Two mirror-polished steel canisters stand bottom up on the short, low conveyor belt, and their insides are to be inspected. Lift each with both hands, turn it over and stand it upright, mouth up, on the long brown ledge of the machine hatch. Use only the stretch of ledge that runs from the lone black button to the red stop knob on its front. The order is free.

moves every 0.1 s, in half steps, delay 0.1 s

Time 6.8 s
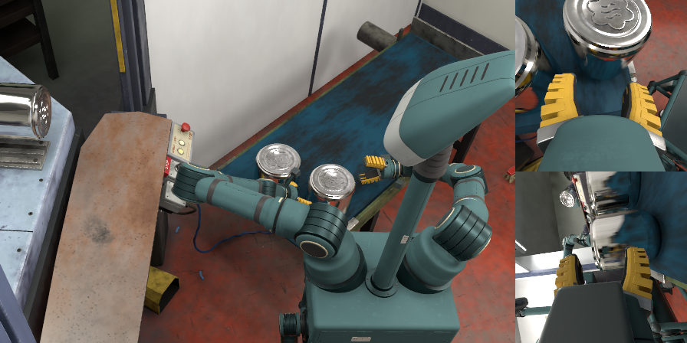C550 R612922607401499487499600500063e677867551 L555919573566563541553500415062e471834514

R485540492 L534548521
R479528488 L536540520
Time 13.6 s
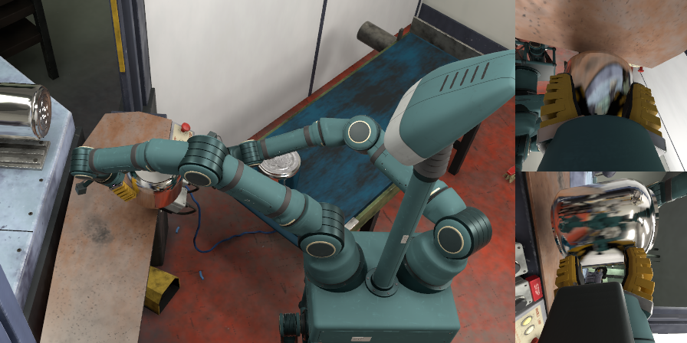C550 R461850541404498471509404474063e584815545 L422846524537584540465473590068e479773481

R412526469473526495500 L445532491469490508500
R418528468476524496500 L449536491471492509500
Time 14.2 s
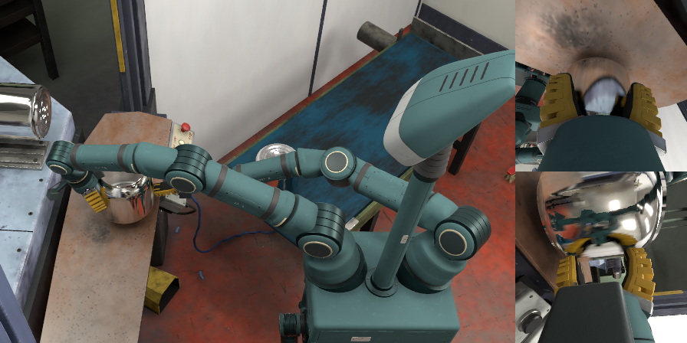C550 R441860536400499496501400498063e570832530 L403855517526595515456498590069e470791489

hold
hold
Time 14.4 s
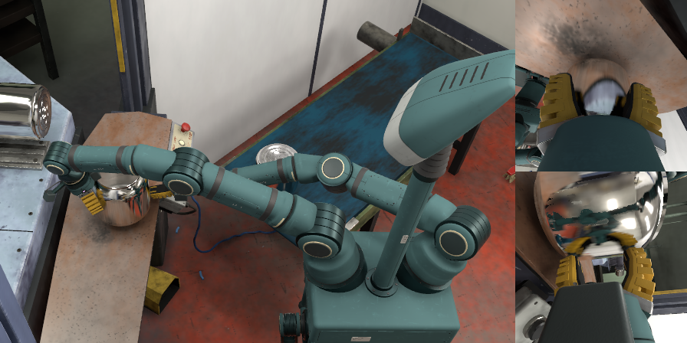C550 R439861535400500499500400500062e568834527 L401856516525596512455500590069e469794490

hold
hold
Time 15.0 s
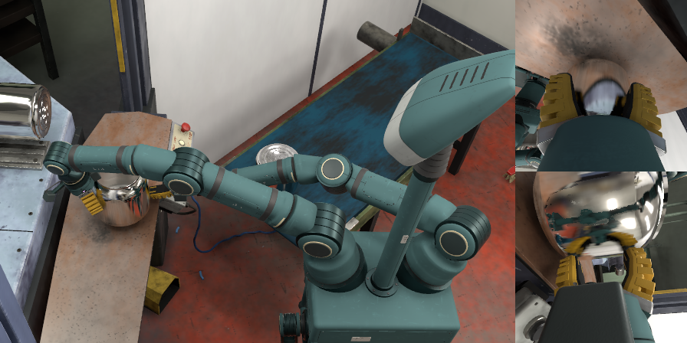C550 R439861535400500499500400500062e568834527 L401856516524596512455500590068e469794490

R485504483 L514516511
R486504485 L515516513
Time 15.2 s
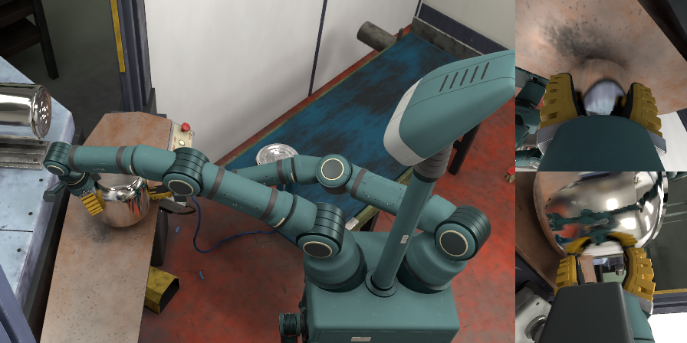C550 R439862535400500499500400500062e568835527 L401857516524596512456500590068e469794490

R486504485 L515516513
R486504485 L515516513
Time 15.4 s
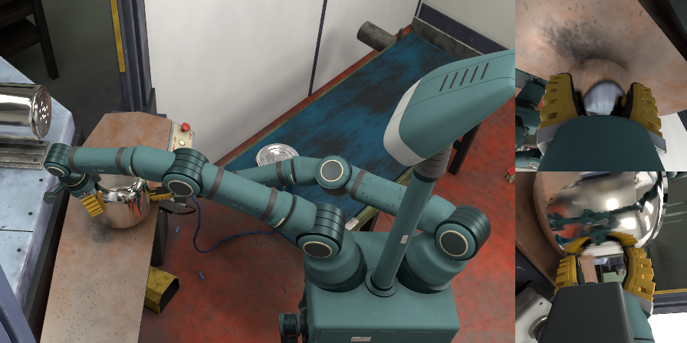C550 R439863535400500499500400500062e567836526 L401859516524596512456500590068e469795490

R485504483 L514516511
R485504483 L516516510
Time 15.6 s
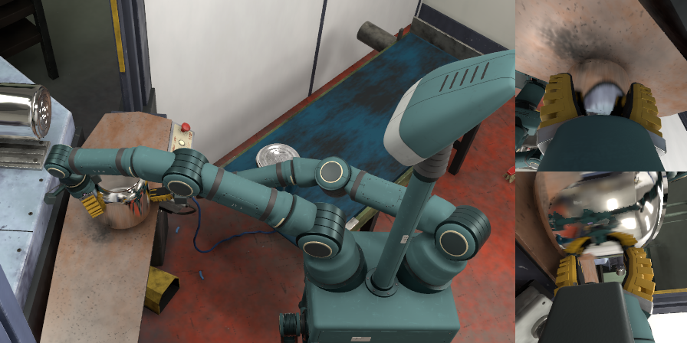C550 R439865535400500499500400500062e567837526 L401860516524596512456500590068e469795490

R500498500 L501498502500500500500
hold
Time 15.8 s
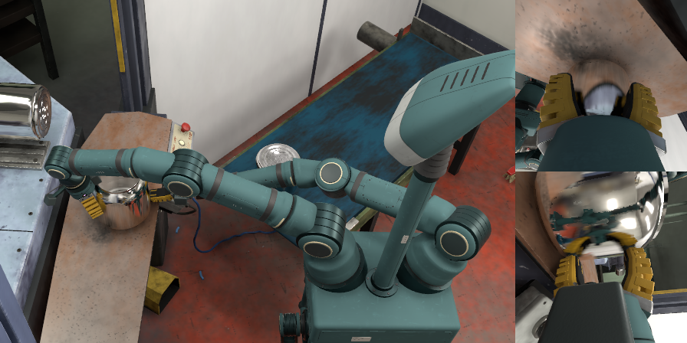C550 R439865535400500499500400499062e568837526 L401860516524596513455499589068e469796490

R496496500498500501490 L504498503498502501490
R495498494500500500490 L506500499499502498504
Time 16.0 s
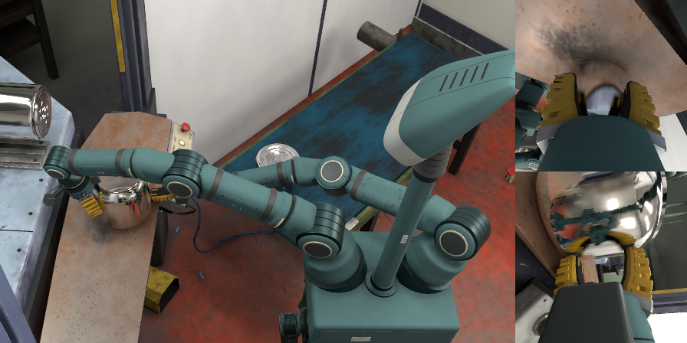C550 R440865536400500499500400500062e568837527 L400860516524596513455499589061e469795490

R496498495500500500490 L505500502
hold
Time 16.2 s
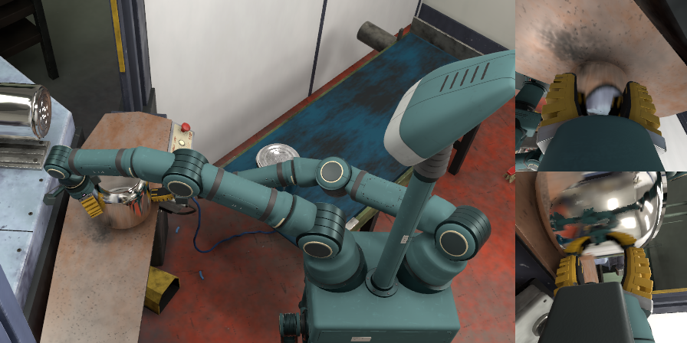C550 R440865536400500499500400500062e568837526 L400860516524596513455500589062e469796490

R504496500500500500515 L496496497
R518494505500500500513 L485494492
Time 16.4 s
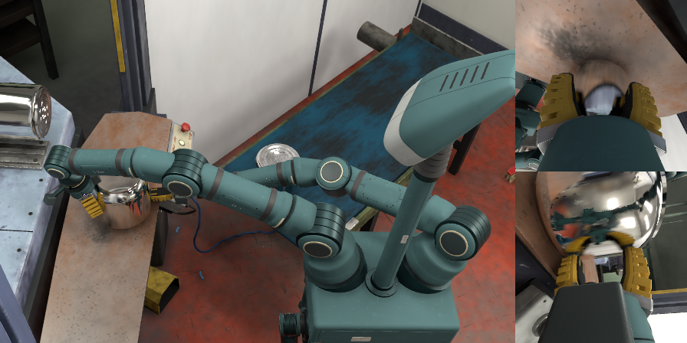C550 R440865536400500499500400500058e568836527 L400860516524596512455500589066e469796490

R530490508503500501500 L479476488502504504503
R535480499507500501500 L483450488508508512500
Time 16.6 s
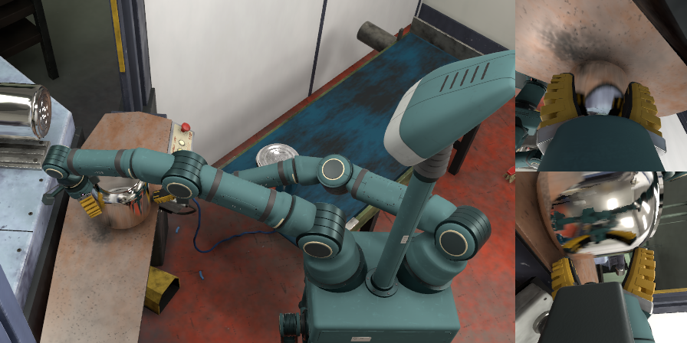C550 R441864536400500499500400500077e569836529 L399859516524596512455500590065e468798490

R540472487514498502500 L490422487514512520500
R550468485520496504500 L493406486519518522500
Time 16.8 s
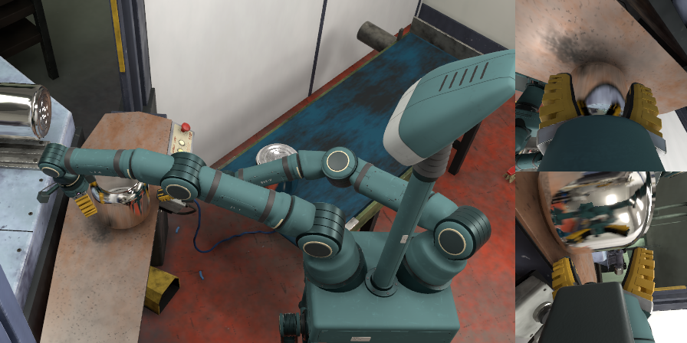C550 R445863536400500499500400497069e573833534 L397855515521597514458496591069e468796489

R554476492524496504500 L497404493518524520500
R555484500528496502500 L499412503518528518500
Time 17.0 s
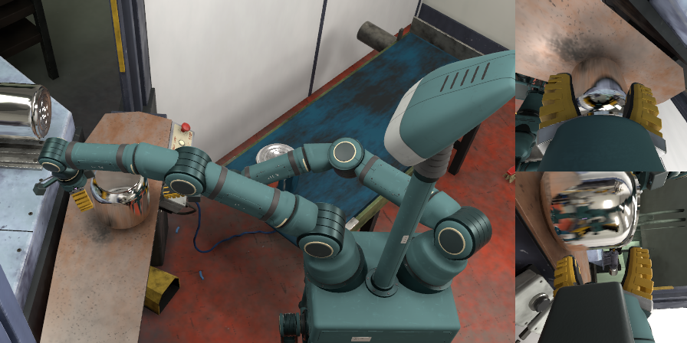C550 R450859535400498498502400490069e577828539 L396845513514597520465487593069e471788486

R553494508529496501500 L505426511518530514500
R549502514531496501500 L510438517516532510500
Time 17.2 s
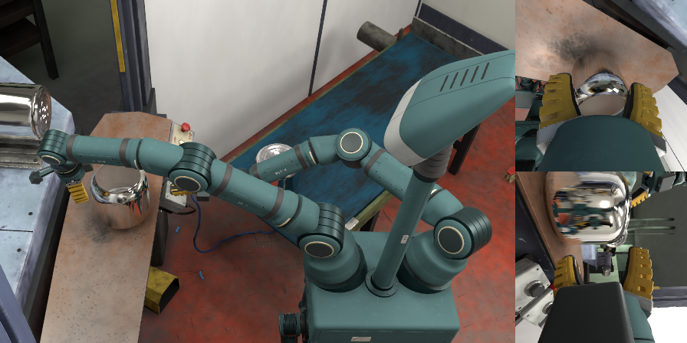C550 R456857535400498496503402480069e582823543 L396835513509597524476478595069e474782484

R545510521533494500500 L516452524513534509500
R542516527533496500500 L523464529512536506500
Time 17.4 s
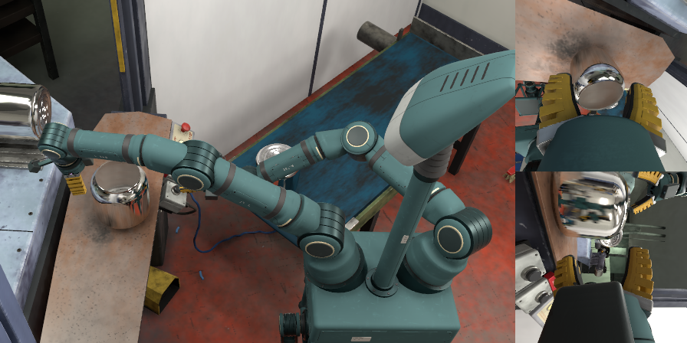C550 R463858537400498494504406466069e587819548 L397826516509595530492471595069e476778483

R540522532533496500500 L528472535510536502500
R537524536534496502500 L531482538510538502500
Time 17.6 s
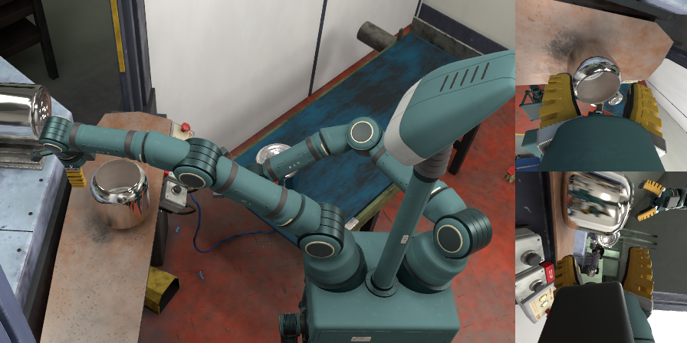C550 R467859539400498493504410457069e588818549 L399823518510594532502468595069e477777483

R534524539534498502500 L535490541507538501500
R532528540535498499500 L540492543507538501500
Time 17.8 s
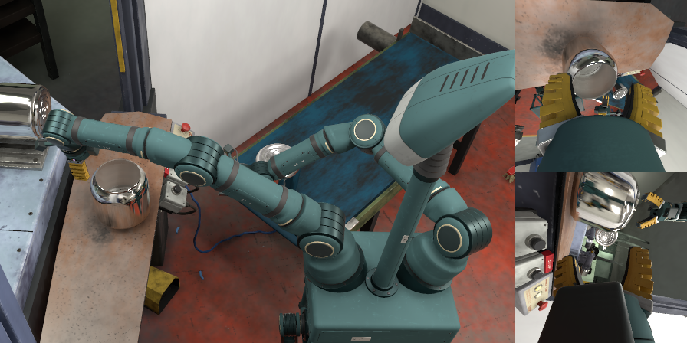C550 R472863544400499491506418443069e592818551 L404821523515593534519464591069e478776485

R531528541533498500500 L543494544507536501500
R531526543533498500500e508500507 L547500542509536500500
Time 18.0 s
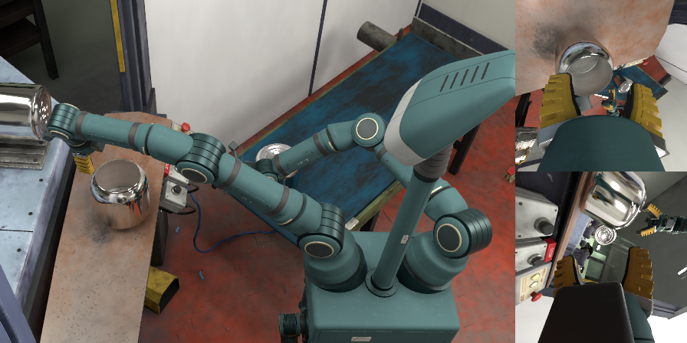C550 R475865548400500490506426433068e594818552 L408820528519592534532462587069e479774486

R531526543533498500500e507498506 L553502546510538502500
R528524540535498499500 L553502546510536502500
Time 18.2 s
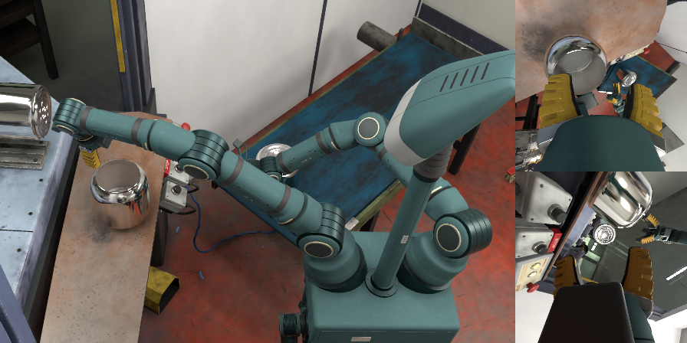C550 R478868553401501490507435424069e595817553 L413821533524591534544459580069e481772486

R530524539536498501493 L557506546510536502492
R531524543534498502500 L559510545510538502500
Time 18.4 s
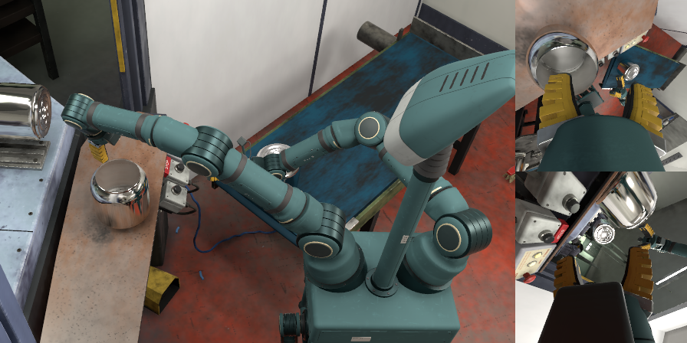C550 R481871557401503489507446416069e596817554 L419821538527590534555457572069e483769487

R533524542534500502500 L562512546511536504500
R531522538534500502500 L562514546511536504500
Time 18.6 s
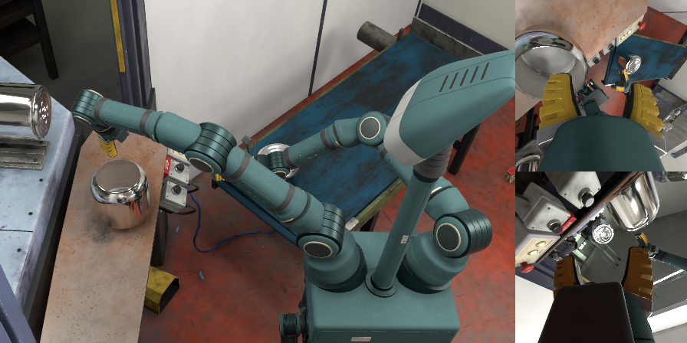C550 R485874562401503489508457410068e598818555 L426822543531589533565455561069e485767487

R532520536533500500500 L563516543511536504500
R537522536535500499500 L563522543511536504500
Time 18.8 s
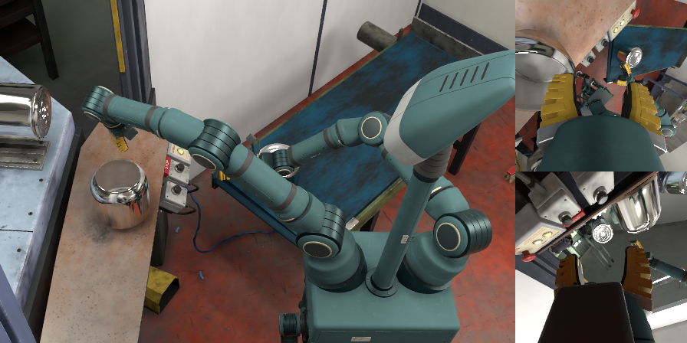C550 R488875565401503489509466406063e599819555 L431823547533589532571454553062e486766488

R541520534536500501500 L565524544511536504500e505494502
R544520532536500501500 L565528544511536504500
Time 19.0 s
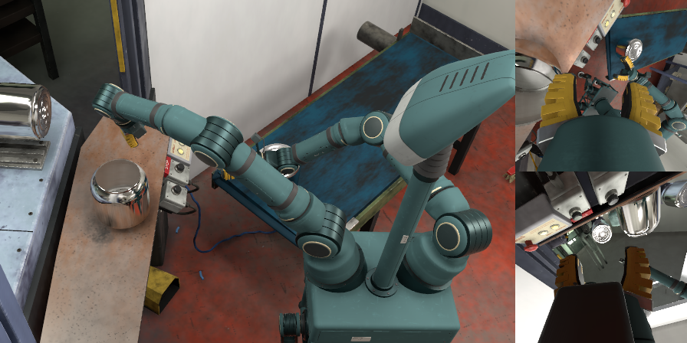C550 R491878569401505490509478403063e600819556 L438826552536588531578453541062e487765489

R548518530535500499500 L564534542512536503500
R553518528533500500500 L565536544512536503500
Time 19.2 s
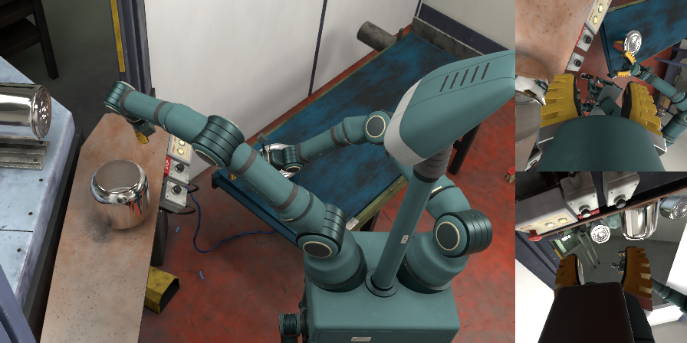C550 R496880573401506491509492401063e603819558 L445829557539587529584453528062e488765489

R555518523533500500500 L564540541511536504500
R559520521535502499500 L564542541512536506500
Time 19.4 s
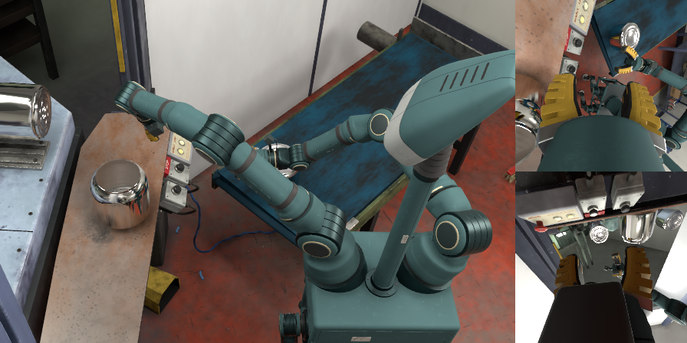C550 R503882577401507492509508401063e608818560 L454834563542586527588454510062e488765491

R563518521535502499500e536488511 L564546541513536505500
R564516518533502500500e531488510 L563548539513534505500
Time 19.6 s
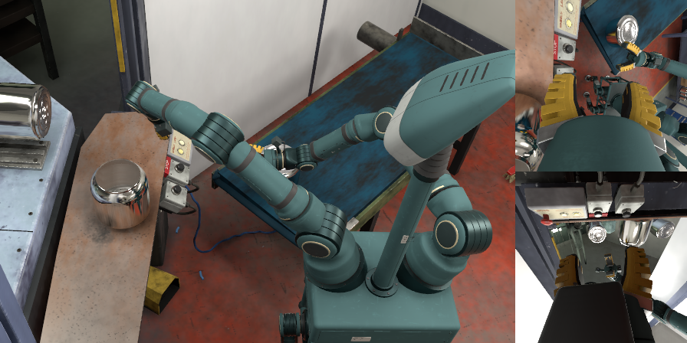C550 R508884578401508493508518402063e610818561 L459837566544586526589455499062e487766492

R566516517533502500500 L562550537512534506500
R568516517535502499500 L563550539512536506500
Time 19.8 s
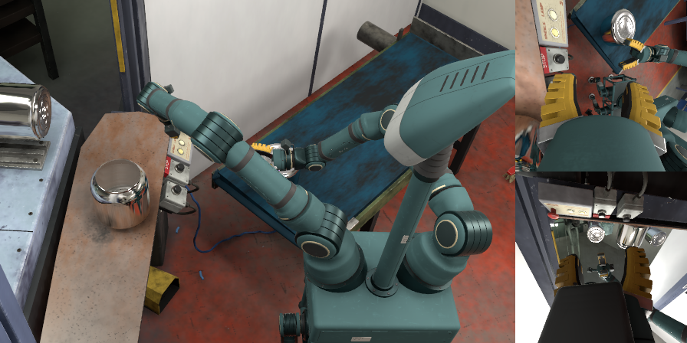C550 R515886580401509495507530405063e614817562 L466843571546586524589457485062e486768494

R572518517535502499500 L563550539511536504500
R574518516534502502500 L563550539511536504500
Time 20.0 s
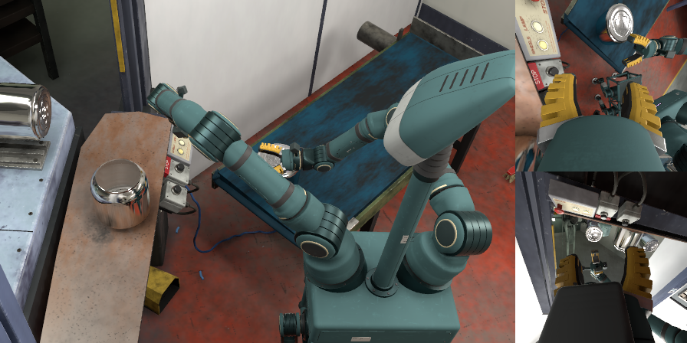C550 R525888583401510498506546411063e621815564 L474850576547586520586460468062e485771499

R574518516534502502500 L563548539512536506500
R575518518535502499500 L565546540512536506500
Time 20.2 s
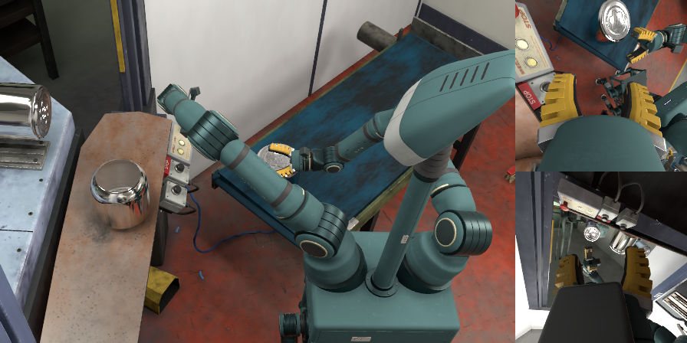C550 R533890585400509500505557418063e626816565 L481855580549586517581463455062e484775503

R573518518535502499500 L567544539512536506500
R571518519534500502500 L566540537510534506500
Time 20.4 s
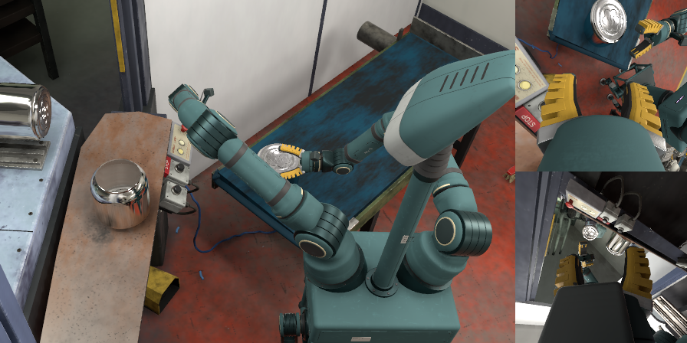C550 R541892587400509502504567426063e631816566 L488860585549586514575467443062e483778508

R573520523534502502500e536512505 L568536541510536506500
R569520525534502502500e532508502 L568534541512536506500
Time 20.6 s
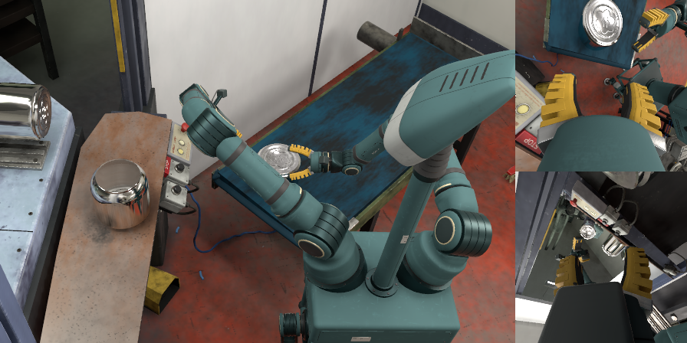C550 R547893588400509504504574433063e634816566 L494863588549586512569470435062e484779510

R565522525533502500500 L565534538512534506500
R564526527534502502500 L563534539512536506500
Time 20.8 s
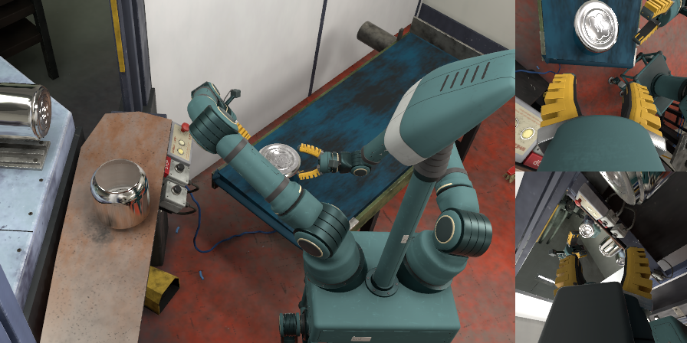C550 R556896592400507506503584446063e639818567 L503868594548587508558475422062e485784518

R560528529534500502500 L559538540512536506500
R551530529531500501500 L551546538512534506500
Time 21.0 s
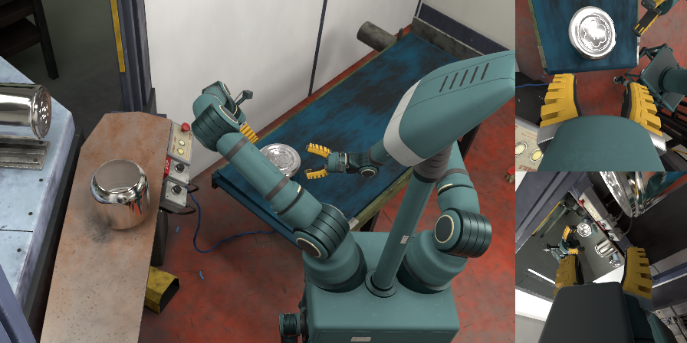C550 R562898594400506507502589454063e641820567 L508871597547588506549479416062e486786521

R545534529531502501500 L541554536512536503500
R539542530531502501500 L532566536512536503500
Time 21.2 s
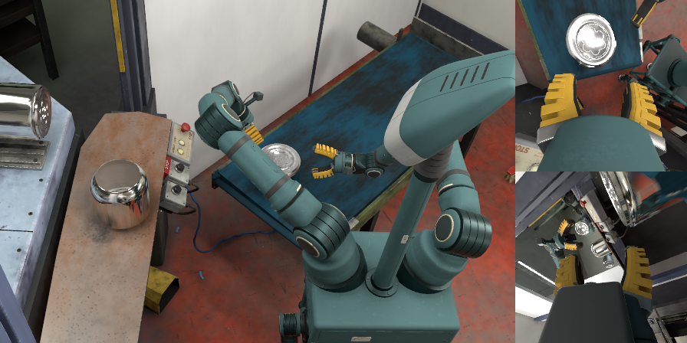C550 R567901597400505508502594466063e644823567 L514876601546589503538483409062e487791526

R527546529529502501500 L515580533514534502500
R516550528527502501500 L499592527513534500500
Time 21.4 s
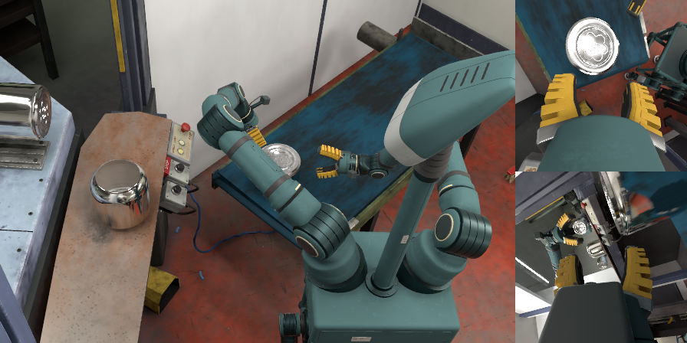C550 R572906601400503509501597477063e645829567 L517883605546589501526488404062e488798532

R505552524522502500500 L483598521512530501500
R494552520520502499500 L473604517512528501500
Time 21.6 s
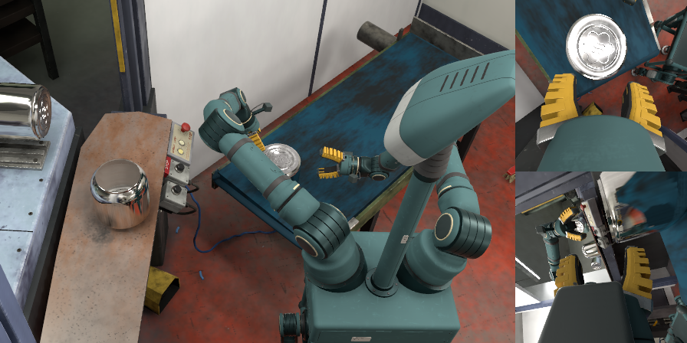C550 R574912605400502510500599489063e645839566 L517895609546589499510493401062e489812538

R489544514515502499500 L470590512511522499500
R489532510509500500500 L471568505506514499500
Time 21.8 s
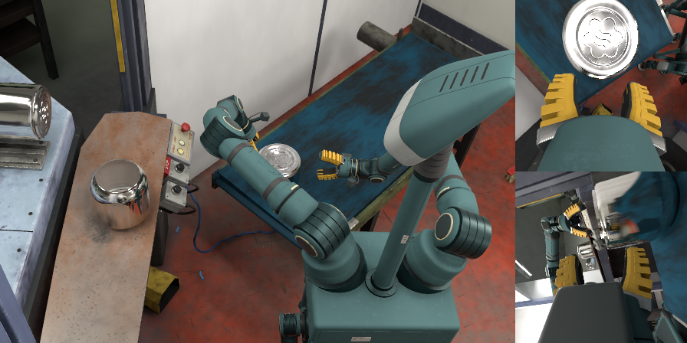C550 R573917606401501510500600495063e644843566 L515904610545589498502497400062e489817539

R494520505504500500500 L481542502504508500500
R496508502e490508498 L492518502
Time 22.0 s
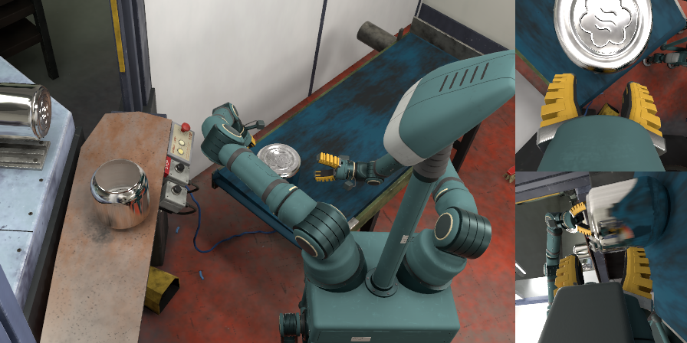C550 R572921607401500510500600499063e642848565 L512912611546589497496499400062e490824540

Re494498501 Le496510495
hold
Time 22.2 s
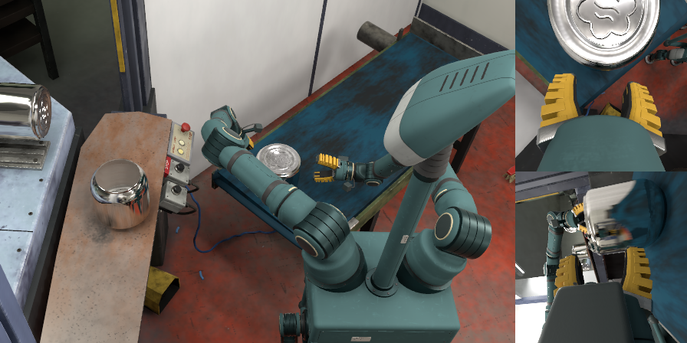C550 R571922607401500510500600500063e641849565 L511914611546589497494500400062e490827540

L499502498
hold
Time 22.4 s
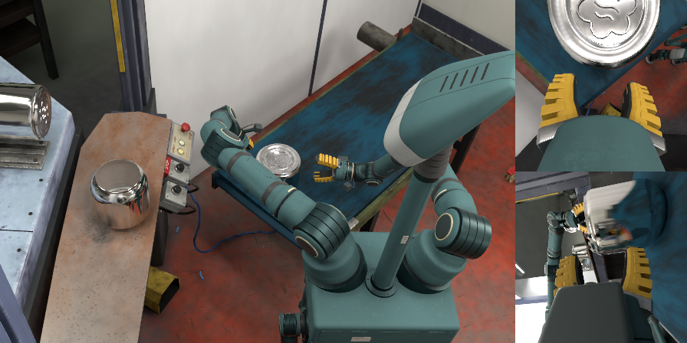C550 R571922607401500510500600500063e641849565 L511914611546589497494500400062e489827540

R499512503 L501514502
R497532508 L504540503500498500500
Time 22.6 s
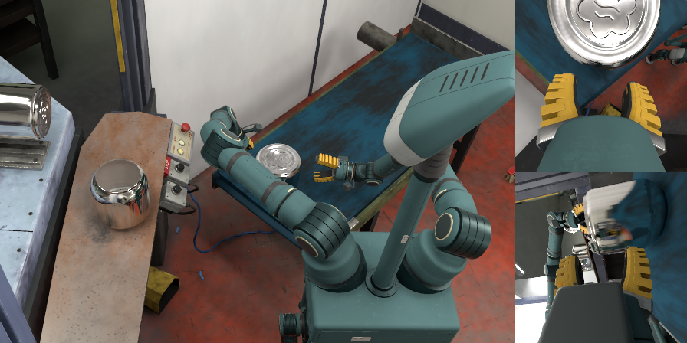C550 R571922607401500510500600500063e641850564 L511914611545589498494500400062e490828540

R491542509 L512560503
R483534506 L522562500
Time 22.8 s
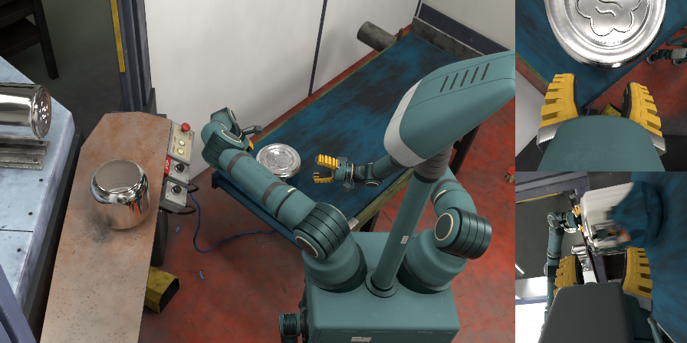C550 R571925608401500510500600500063e640853563 L511918611546589498495500400062e490830540

R477524502 L526550499
R476516500 L523534498
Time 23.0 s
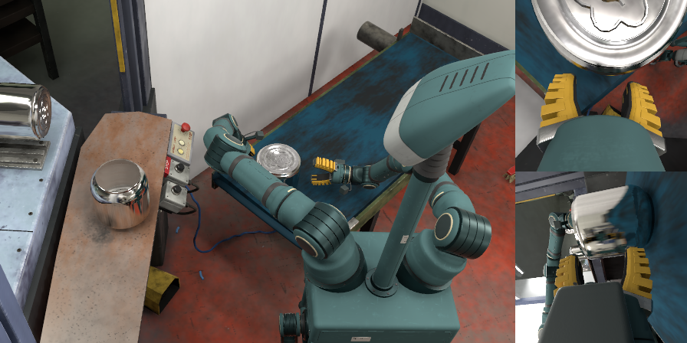C550 R569929609400500510500600499063e638858562 L513925612546589498495500400062e492835542

R476512500 L524518500
R479510501 L532506498
